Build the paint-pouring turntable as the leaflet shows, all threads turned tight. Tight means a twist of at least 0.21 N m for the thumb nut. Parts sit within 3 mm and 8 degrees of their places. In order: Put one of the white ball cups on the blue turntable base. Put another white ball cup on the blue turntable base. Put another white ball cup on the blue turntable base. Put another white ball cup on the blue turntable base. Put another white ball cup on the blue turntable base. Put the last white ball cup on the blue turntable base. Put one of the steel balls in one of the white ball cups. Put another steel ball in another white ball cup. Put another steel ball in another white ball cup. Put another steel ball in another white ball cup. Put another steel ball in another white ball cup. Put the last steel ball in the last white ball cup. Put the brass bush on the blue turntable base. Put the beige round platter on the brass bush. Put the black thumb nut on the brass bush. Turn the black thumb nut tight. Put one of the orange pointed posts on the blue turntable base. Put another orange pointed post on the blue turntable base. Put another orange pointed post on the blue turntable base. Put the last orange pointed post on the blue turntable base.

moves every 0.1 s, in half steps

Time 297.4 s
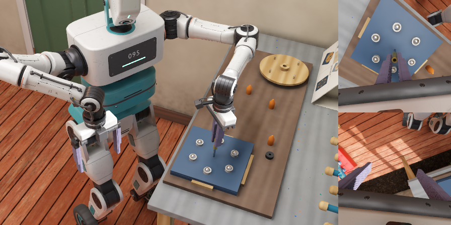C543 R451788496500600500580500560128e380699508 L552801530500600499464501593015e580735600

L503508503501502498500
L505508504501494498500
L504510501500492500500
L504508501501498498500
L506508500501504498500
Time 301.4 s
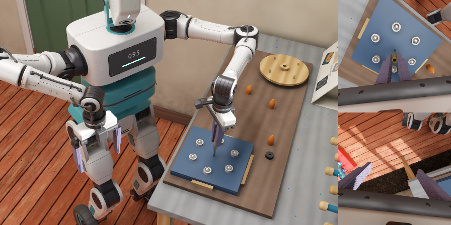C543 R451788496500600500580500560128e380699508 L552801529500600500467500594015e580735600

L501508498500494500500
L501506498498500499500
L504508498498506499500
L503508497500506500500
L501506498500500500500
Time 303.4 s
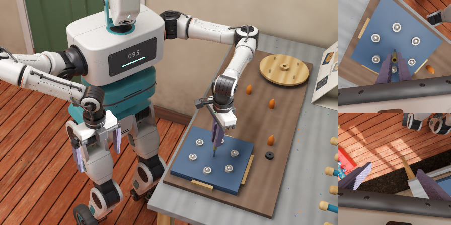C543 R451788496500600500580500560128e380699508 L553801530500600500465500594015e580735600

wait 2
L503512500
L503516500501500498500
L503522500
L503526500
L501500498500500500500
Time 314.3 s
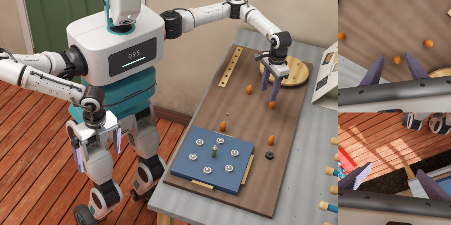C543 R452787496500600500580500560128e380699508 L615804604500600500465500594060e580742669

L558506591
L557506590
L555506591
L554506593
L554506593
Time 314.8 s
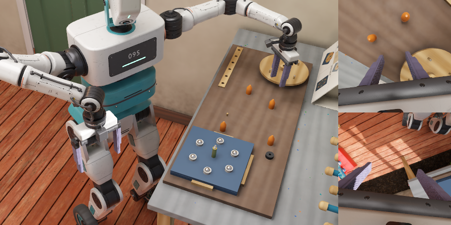C543 R452787496500600500580500560128e380699508 L630806629500600500465500594060e574743679

L551506593
L549506596
L549504596
L545504588
L539506577
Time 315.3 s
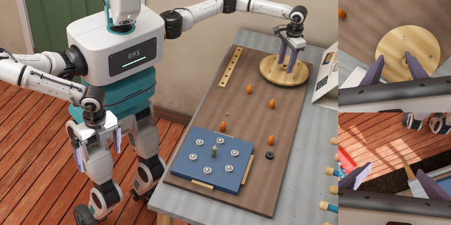C543 R452787496500600500580500560128e380699508 L642807654500600500465500594060e572743682

L530508563
L523508550
L513510530
L507510514501500498500
L505506504
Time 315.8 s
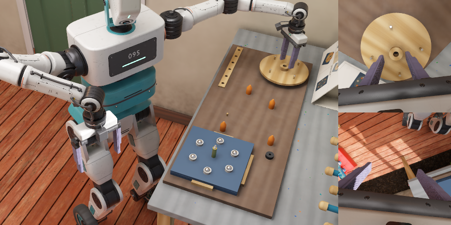C543 R452787496500600500580500560128e380699508 L647810664500600500465500594060e573743681

L502502501
hold
hold
L497502500
L495504503
L495512503
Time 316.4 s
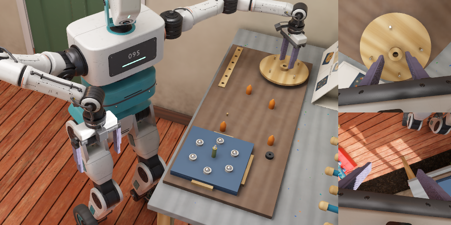C543 R452788496500600500580500560128e380699508 L646810664501600500465500594060e573743681

L495518503
L496526502
L499532502500500500484
L501524498
L500512500
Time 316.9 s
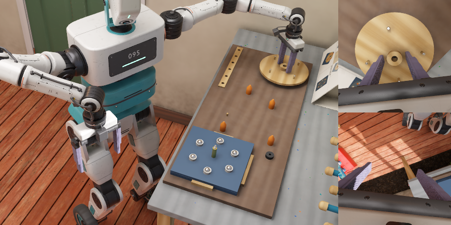C543 R452787496500600500580500560128e380699508 L646817664501600500465500594060e572743682

hold
L500500500
L501500498500500500488
hold
L500500500
hold
L500498500
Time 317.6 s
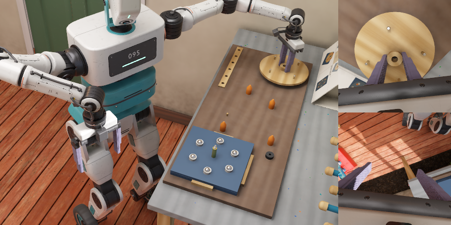C543 R452787496500600500580500560128e380699508 L646817664501600500465500594040e572743682

L500488500
L497476497
L488462484
L477452466
L461456442
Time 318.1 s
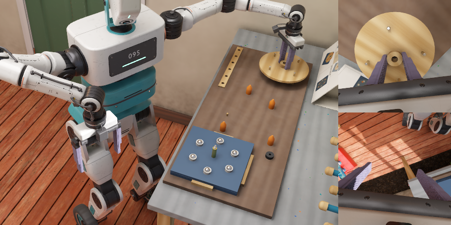C543 R452787496500600500580500560128e380699508 L643810661501600501465500594041e571743684

L447464424
L441474416499500502500
L439484415
L438490413
L438490410
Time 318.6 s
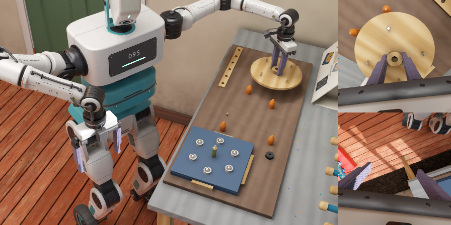C543 R452787496500600500580500560128e381699508 L630804641501600501465500594041e569742686

L438490410
L439490412
L439490412
L438490413
L438490413
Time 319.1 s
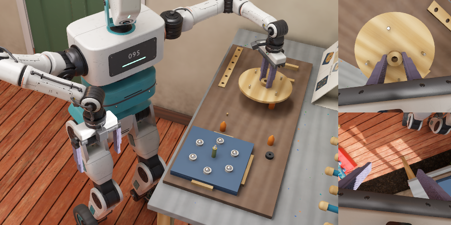C543 R452787496500600500580500560128e381699508 L613802617501600500465500594041e574742679

L439490412
L441490413
Re500500500 L439490415e532496440
L438490413e531492434
L441488413e528494429
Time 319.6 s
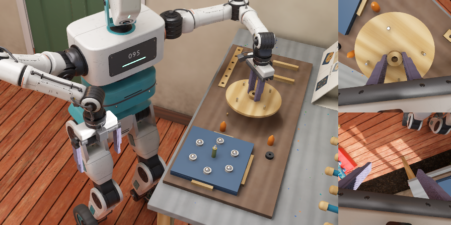C543 R452787496500600500580500560128e381699508 L595799590501600500465500594041e583742664

L439492415e526498422
L441490413e522492418
L439490412e518494410
L438490413e513496407
L439492415e505492406
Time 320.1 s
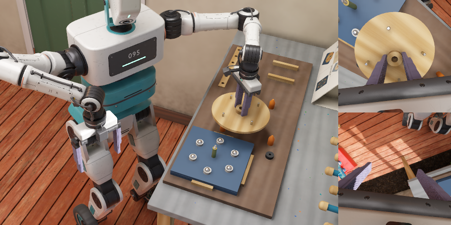C543 R452787496500600500580500560128e381698508 L578797567501600500465500594041e588741640

L441490413
L441488413
L441488413
L439492415
L441496416
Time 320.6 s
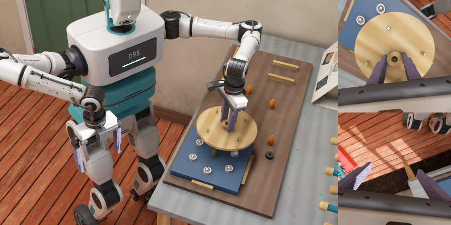C543 R452787496500600500580500560128e381699508 L563794545501600500465500594041e586739613

L447508424
L458522439
L477536466
L492542488
L500532500
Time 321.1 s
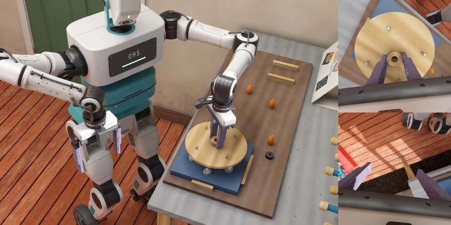C543 R452788496500600500580500560128e380699508 L553800529501600500465500594040e580742599

L502518501
hold
hold
hold
hold
L497498500
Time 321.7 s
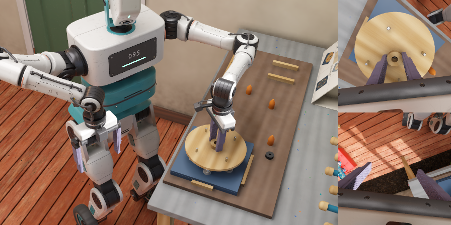C543 R452788496500600500580500560128e380699508 L553804530501600500465501594040e581743599

hold
L497500500
hold
hold
L500500500
hold
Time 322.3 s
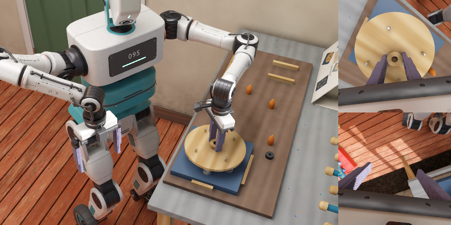C543 R452788496500600500580500560128e380699508 L552804530501600500465501594040e580743599

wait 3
L500500500
L500502500
L500504500
hold
L500500500
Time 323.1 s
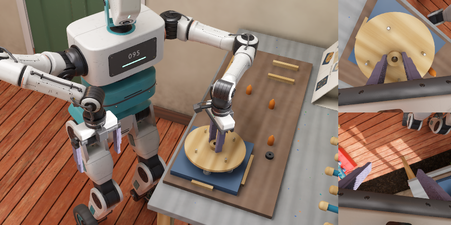C543 R452787496500600500580500560128e380699508 L552805530501600500465501594040e580744599

hold
hold
L500504500
L500510500
L500518500
L500520500
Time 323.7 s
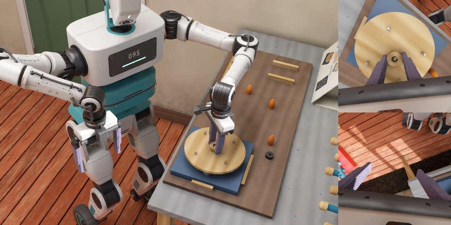C543 R452787496500600500580500560128e380699508 L552808529501600500465501594040e580745599

L499518502
L499514502
L500510500
L500506500
L500502500
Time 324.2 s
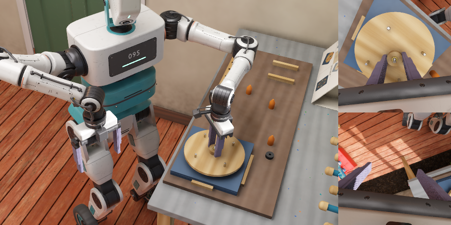C543 R452787496500600500580500560128e380699508 L552811530501600500465500594040e580747599

hold
hold
L500502500500500500514
L500500500
hold
hold
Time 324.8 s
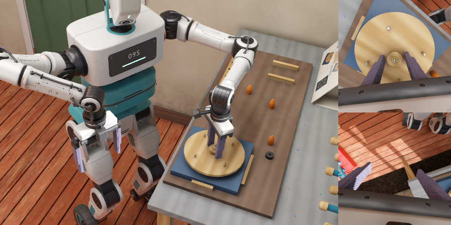C543 R452788496500600500580500560128e380699508 L552811530501600500465500594055e580747599

hold
L500498500
L500496500
L500490500
L500478500500494500500
L503462500500486500500
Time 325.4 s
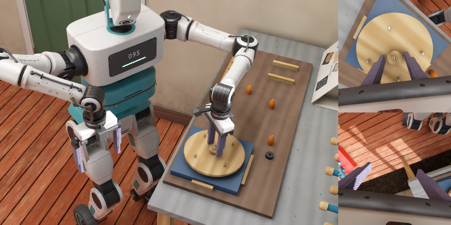C543 R452788496500600500580500560128e380699508 L552808530501600500462501593054e580745599

L517446502502478501500
L536440505502472501491
L561458506500470500500
L584484507500472500500
L593506510500472500500e513496533
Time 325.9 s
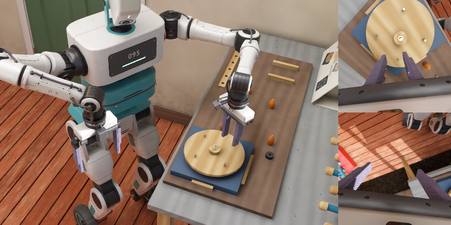C543 R452787496500600500580500560128e380699508 L565798531500600500442500581045e582741603

L593522510500470500500
L591532508500470497500
L591538508500472497500
L590538510498472499500
L587538510500472500500
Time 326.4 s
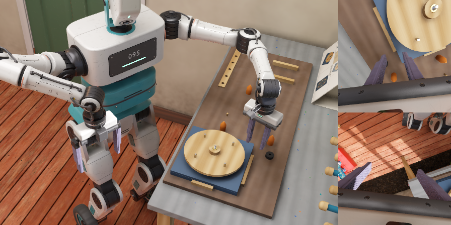C543 R452787496500600500580500560128e380699508 L592807534500600500420500560045e584743609

L578540508501472498500
L567540506500472497500
L550538504498470499500
L534534504498472499500
L517526502500480497500
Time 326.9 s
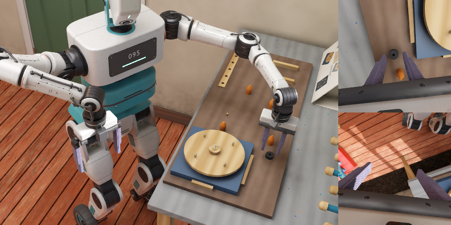C543 R452787496500600500580500560128e380699508 L607817536500600501407500537045e584748607

L507516501501488498500
L501506498
hold
hold
hold
L500510500
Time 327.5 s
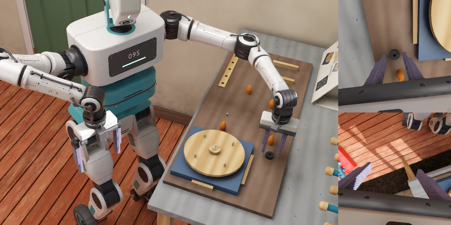C543 R452787496500600500580500560128e380699508 L607818536500600501406500534045e584748607

L498522499
L498526499
L498522499498500499489
L500514500
L502508501
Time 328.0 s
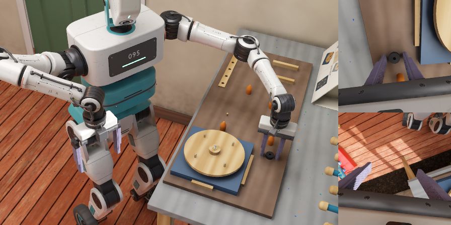C543 R452787496500600500580500560128e380699508 L607824535501600500406501534045e583751607

hold
hold
L500500500500500500488
hold
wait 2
L498498499500498500500
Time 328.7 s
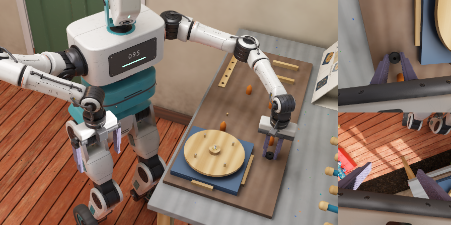C543 R452787496500600500580500560128e380699508 L607824535501600500406501534030e583751607

L497490500500492500490
L497478500500486500500
L490460499500478500500
L476446497499472502500
L451440495502472501500
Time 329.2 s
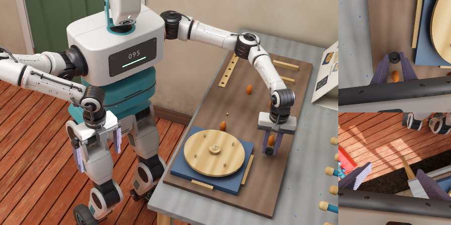C543 R452787496500600500580500560128e380699508 L604816535501600500402501518030e584748608

L430442494502472501500
L417450491502472501500
L412458491502470501500
L407468490502470501500
L404472490500470500500
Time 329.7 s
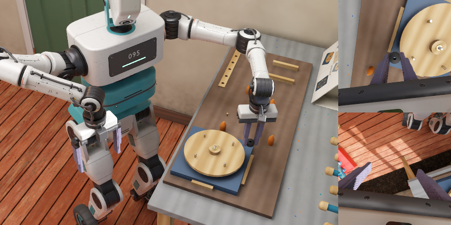C543 R452787496500600500580500560128e380699508 L582803533501600500400501491030e584743607

L404474490502470501500
L406478489500472503500e490484478
L413484490500472503500
L423492494500470500500
L443506495500470500500
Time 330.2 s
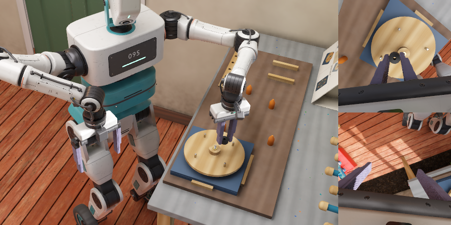C543 R452787496500600500580500560128e380699508 L558798530501600500407501464030e581740601

L461518495500472500500
L480520498500480503500
L493514499500488503500
L500506500500494500500
hold
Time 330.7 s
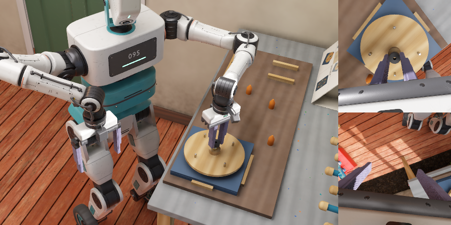C543 R452787496500600500580500560128e380699508 L552802530500600500414500450030e580742599

hold
hold
L501502498
L501504498500502500500
L500506500500514500500
L502508501500526500500
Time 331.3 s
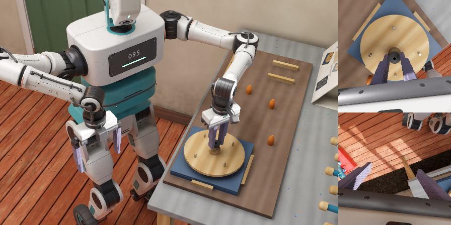C543 R452787496500600500580500560128e380699508 L552803529500600500412500453030e580742599

L502510501500530500500
L500510500500532500500
L500508500500532500500
L500506500500532500500
L500506500499532502500
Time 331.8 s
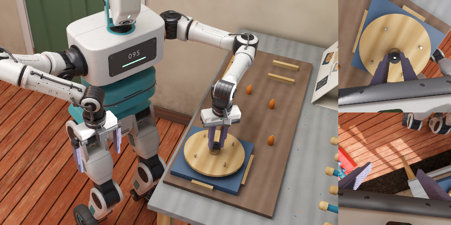C543 R452787496500600500580500560128e380699508 L553805530500600501402501482030e580743599

L500504500499530502500
L500502500500518500500
hold
hold
L500502500500540500500
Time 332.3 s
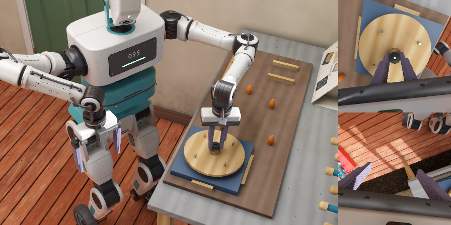C543 R452787496500600500580500560128e380699508 L553805530500600500400500496030e580744599

L500502500500582500500
L500502500500598500500
L500502500499598502500
L500502500499598502500
L501502498500598500500
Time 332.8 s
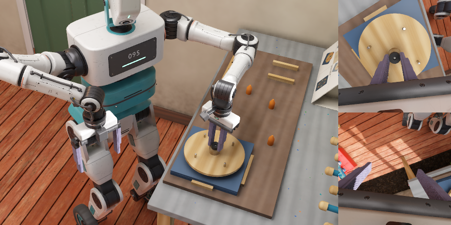C543 R452787496500600500580500560128e380699508 L552806530500600500431500573030e581744599

L501502498500598500500
L501502498499598502500
L501502498500598500500
L501502498498598499500
L501502498497600500500
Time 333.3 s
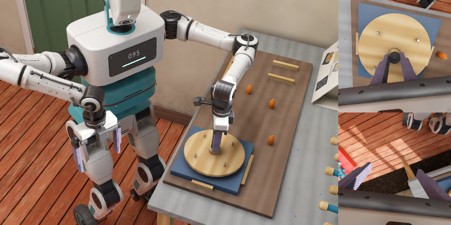C543 R452787496500600500580500560128e380699508 L552806530500600500507500600030e580744599

L501502498499600502500e502494501
L501502498499598502500
L501502498497598500500
L501502498497598500500
L501502498499598502500
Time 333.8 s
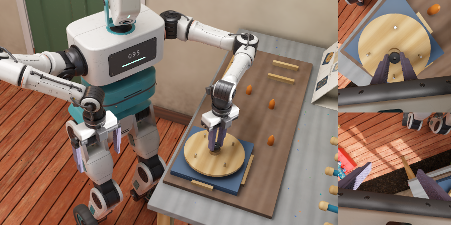C543 R452787496500600500580500560128e380699508 L552806530500600500589500546030e581744599

L500502497499598502500
L500502497499592502512
L500502497499558502500
hold
hold
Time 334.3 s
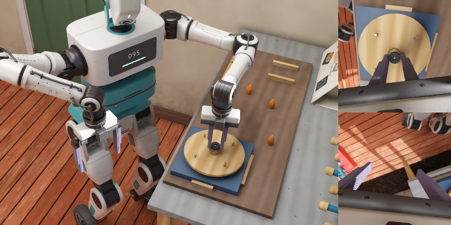C543 R452787496500600500580500560128e380699508 L552806530500600500599500485042e581744599

L500500500500500500500
hold
hold
hold
L500500500502454501500
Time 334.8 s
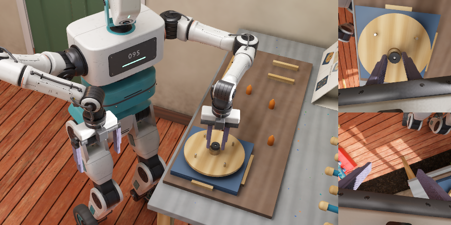C543 R452787496500600500580500560128e380699508 L552806529500600500599500485042e581744599

L500500500502410501500
L500500500500394500500
L500500500500394500500
L500500500500394500500
L500500500500392500500e501492498
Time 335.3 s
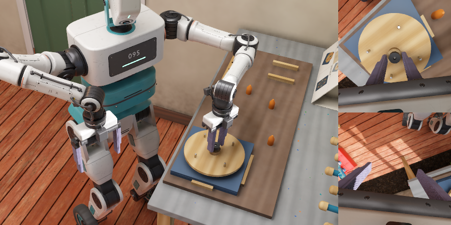C543 R452787496500600500580500560128e380699508 L553806529500600500571500570042e581744599

L500500500500392500500
L500500500500392500500
L500500500502394501500
L500500500502394501500
L500500500501392498500
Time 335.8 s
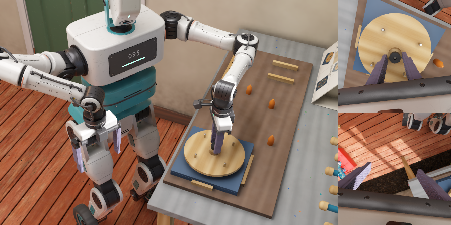C543 R452787496500600500580500560128e380699508 L553806529500600500478500598042e581744599

L500500500501392498500
L500500500500394500500
L500500500500394500500
L500500500500392500500
L500500500500392500500
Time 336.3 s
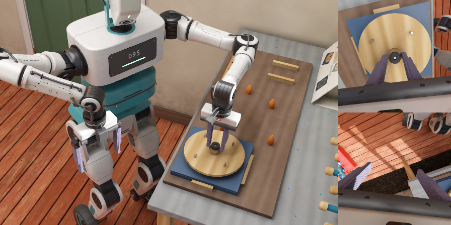C543 R452787496500600500580500560128e380699508 L553806529500600500406500533042e580744599

L500500500500392500500
L500500500500394500500
L499500502501394498500e501492498
L499502502501392498500
L500500500500392500500
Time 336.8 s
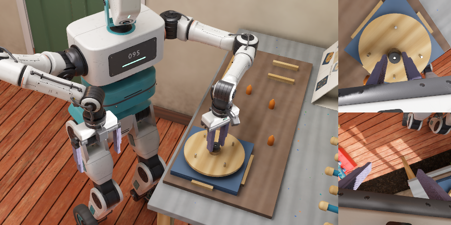C543 R452787496500600500580500560128e380699508 L552806530500600500422500438042e580743599

L500500500500394500500
L500500500500394500500
L500500500500392500500
L500500500502392501500
L500500500502392501500
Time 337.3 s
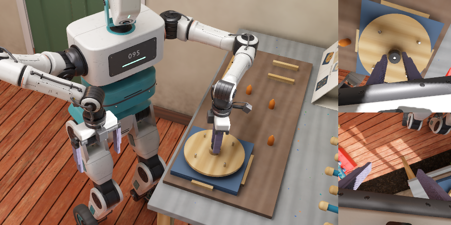C543 R452787496500600500580500560128e380699508 L553806530500600500511500401042e581744600

L500500500501392498500
L500500500501400498500
L500500500500438500500
L500500500
hold
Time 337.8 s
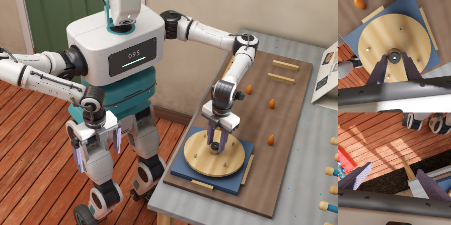C543 R452787496500600500580500560128e380699508 L553806530500600500571500430042e581744600

L500500500500500500478
hold
hold
hold
hold
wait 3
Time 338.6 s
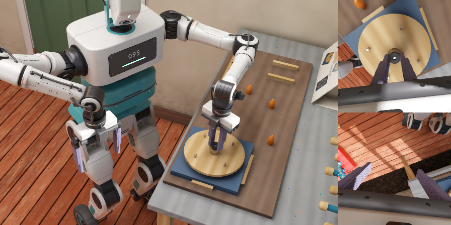C543 R452787496500600500580500560128e380699508 L553806530500600500571500430029e581744600

L500500500500546500500
L500500500500590500500
L500500500500606500500
L500500500500606500500
L500500500500608500500e502492501
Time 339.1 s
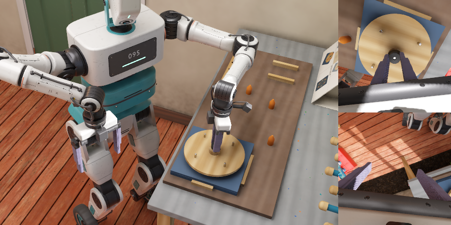C543 R452787496500600500580500560128e380699508 L553806530500600500496500400029e580745599

L500500500500608500500
L500500500499608502500
L500500500499608502500
L500500500500608500500
L500500500499606502500
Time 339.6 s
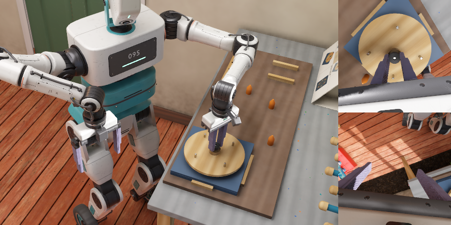C543 R452787496500600500580500560128e380699508 L553806530500600501418501442029e580744599

L500500500499606502500
L500500500499608502500
L500500500499608502500
L500500500499608502500
L500500500499608502500
